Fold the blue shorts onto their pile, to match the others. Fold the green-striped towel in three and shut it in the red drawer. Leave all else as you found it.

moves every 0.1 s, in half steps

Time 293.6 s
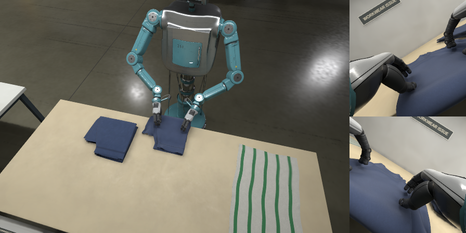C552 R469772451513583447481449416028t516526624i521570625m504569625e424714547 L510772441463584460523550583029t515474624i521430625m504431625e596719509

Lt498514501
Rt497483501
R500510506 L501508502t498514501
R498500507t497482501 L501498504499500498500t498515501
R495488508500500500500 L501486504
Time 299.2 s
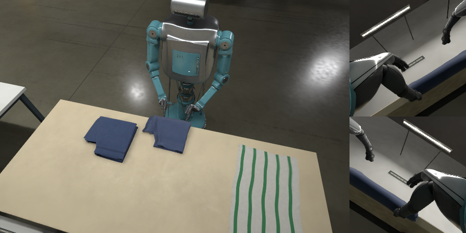C552 R476778480501509400500400491080t515499624i521594625m504594625e450750575 L517778470451509413504600508080t515501624i521406625m504405626e584750542

R488504472t500503500i500498500 L493504475t500498500i500502500
R491504469t500504500i500496500m500495500 L493502469t500496500i500504500m500505500
R492502467t500503500m500495500 L491502465m500505500
R491500465t500504500i500496500m500495500 L491500465t500497500i500504500m500505500
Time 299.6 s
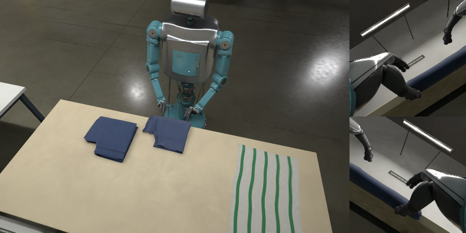C552 R474779474502508400500400492069t515505625i521589626m504590625e451750569 L516779463452509413504600508071t516496625i521410626m504410626e580750537

R490498465t500504500i500496500m500495500 L491498465t500496500i500504500m500505500
R490496467t500503500i500496500m500495500 L492498467i500504500m500505500
R494496472t500504500i500496500m500495500 L494496472t500496500i500504500m500505500
R496496476i500496500 L494496479500500500500t500496500i500504500
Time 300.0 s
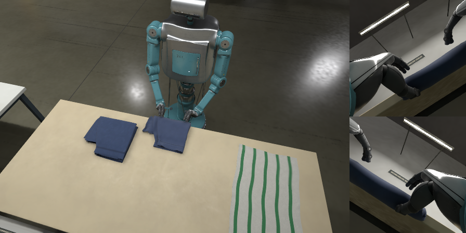C552 R472778467502508400500400492060t515509625i521584626m504583626e452749563 L514778457452509413504600508062t516493625i521415626m504416626e577750532

Rt500507500i500496500 L497496486
Rt500501500i501499500 Lm500502500
Rt500506500i500496500m500497500 Lt500490499i500506499m500504499
Rt499502500i500497500 L500500500t499499500i500502500m500502500
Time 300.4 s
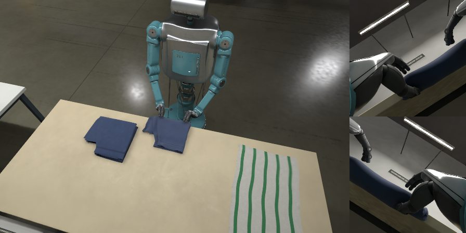C552 R471778466502508400500400492055t516512625i521581626m504581626e452749562 L514778455452509413504600508055t516489624i521419625m504419625e577749531

R499500498t499504500i500495500m500495500 Lt499495500i500505500m500505500
Rt499504500i500495500m500495500 Lt499496500i500505500m500505500
Ri500494500m500495500 Lm500505500
Rt499504500i500494500m500495500 Lt499496500i500505500m500505500
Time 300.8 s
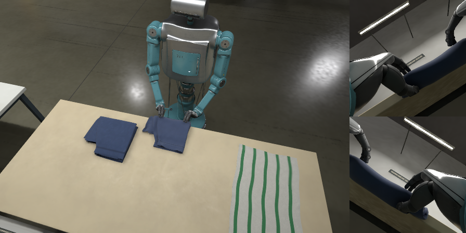C552 R471778466502508400500400492047t516514625i521575626m504576626e452749562 L514778455452509413504600508046t516486624i521425625m504424625e577749531

Rt499505500i500494500m500495500 Lt499496500i500504500m500505500
Ri500494500m500495500 Lt499495500i500504500m500505500
Rt499506500i500494500m500494500 Lt499495500i501504500m500505500
Rt499506500i500494500m500494500 Lt499495500i501504500m500505500
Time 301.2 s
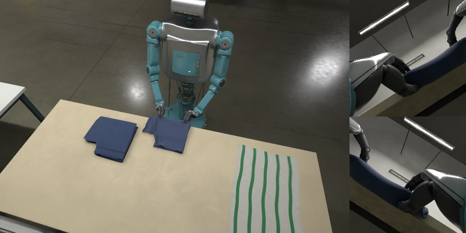C552 R471778466502508400500400492036t516517625i521567626m504569626e452749562 L514778455452509413504600508037t516482625i521430625m504431625e577749531

Rt500506500i500494500m500494500 Lt499495500i500504500m500505500
Rt500507500i500493500m500494500 L499500498t499494500i500504500m500506500
Rt499508499i500493499m500494499 Lt499493499i500504500m500506499
Rt499503499i500492499m500494499 Lt499493499i500505500m500506499
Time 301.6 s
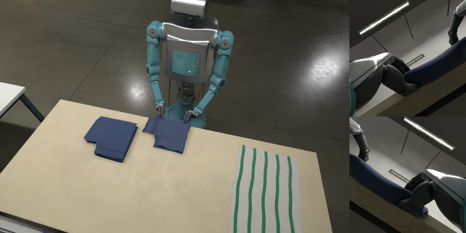C552 R471778466502508400500400492026t516520625i521561626m504562626e452749562 L514778455452509413504600508030t516480625i521434625m504436626e577749531

Rt499503499i500492499m500494499 Lt499498499i500505500m500506499
Li500506500m500506500
Ri500497499m500494499 Li500506500m500506500
Li500507500m500507499
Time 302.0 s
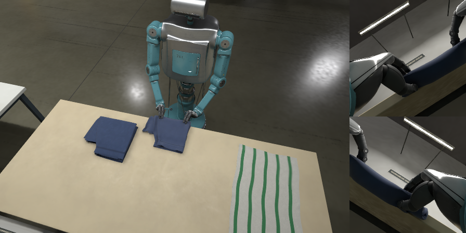C552 R472778466502508400500400492024t516519625i521557626m504558626e452749562 L514778455452509413504600508026t516481624i521439626m504440626e577749531

Rm500494499 Li500507499m500508499
Rm500494499 Lt500497500i500508499m500508499
Rt500511498i500495498m500497498 Li500508499m501508499
Rt501523495i499487495m500493496 Li499507499
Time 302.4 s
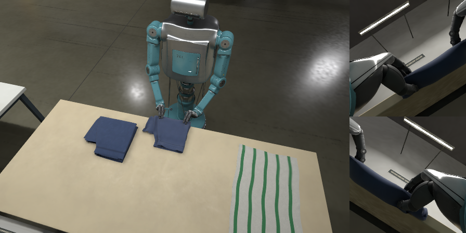C552 R471778466502508400500400492022t516519625i521556626m504556626e452749562 L514778455452509413504600508023t516483625i522445626m504445627e577749531

Rt502534489i498480491m500490494 Li499508498m500503498
Rt502536488i498479491m501489495 Lt500487498i499508497m500506497
Ri497482491 Lt501475495i498515494m501510495
Rt501531489i496483492m501491496 Lt502464490i498521490m501514493
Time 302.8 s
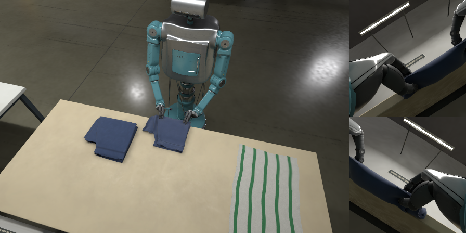C552 R472778466502508400500400492010t517527624i523551624m505553624e452749562 L514777456452508413504600507018t516481624i521448626m504447626e577749531

Rt502532488i498480491m500489496 Lt503465488i498523488m501515492
Li499523489
Rt502533487i499478490m500488495 Lt503468488i498524488m503515493
Rt502534487i499478490m500487494
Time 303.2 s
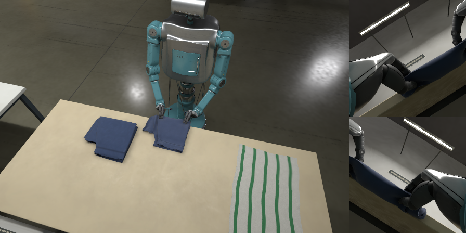C552 R472777467503508400500400492009t517527624i520551625m504552625e452749562 L513777456452508413504600507009t516473624i521450626m503449626e577749531

Lt503467487i497525487
Rt502536486i498477489m502487494 Lt503466487
Lt503465487
Rm503487494
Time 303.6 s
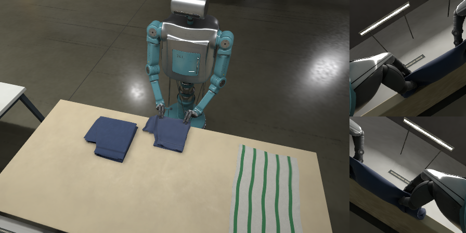C552 R472777467503508400500400492008t517527625i521550625m506551626e452749562 L513777456452508413504600507009t516474624i521451625m502450626e577749532

Rt502537485i497477488
Rm500486493
Rt502538485i497477488 Le507498485
Le512496474
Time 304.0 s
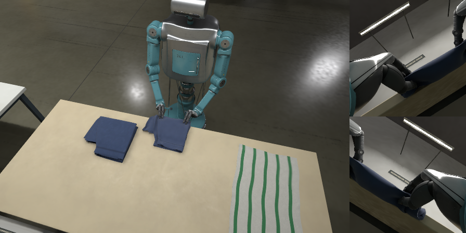C552 R472777467503507400500400493008t517527625i522549625m504550626e452749563 L513777456452508413504600507008t516474624i521451625m501450627e577749531

Rm501486493 Le512494470
Le508492469
Le508492469
Rt502539485 Le506492470
